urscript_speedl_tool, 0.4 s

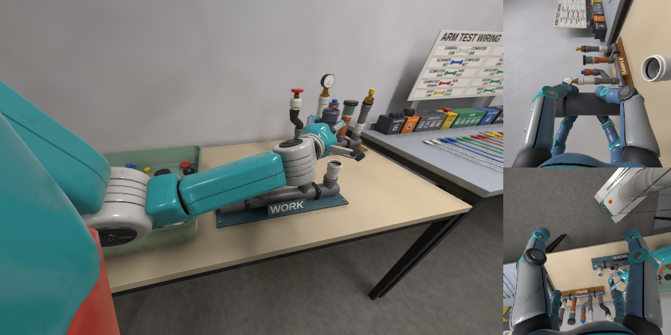R 352 -71 144, 0 100 0, -73 0 68, 126, tips 0 -73 123, 72 0 123, 0 72 123, -72 0 123. L 200 166 430, 58 5 81, 56 70 -44, 40, tips 0 25 122, 25 0 122, 0 -28 122, -29 0 122. Base. Head 43 33. Camera 397, 0 55 84, 100 0 0

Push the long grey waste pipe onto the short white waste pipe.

speedl(in_tool([0.000, 0.000, 0.000, 0.00, 0.00, 0.00]), a=5) # right
rq_move(0) # right
set_thumb([0.000, 0.000, 0.000]) # right
set_index([0.000, 0.000, 0.000]) # right
set_middle([0.000, 0.000, 0.000]) # right
set_ring([0.000, 0.000, 0.000]) # right
speedl(in_tool([0.051, 0.081, 0.054, 0.02, 0.11, 0.01]), a=5) # left
rq_move(205) # left
set_thumb([0.000, 0.002, 0.002]) # left
set_index([0.000, 0.000, 0.000]) # left
set_middle([0.000, 0.000, 0.000]) # left
set_ring([0.000, 0.000, 0.000]) # left
set_base([0.000, 0.000, 0.000])
set_head([0.00, 0.00])
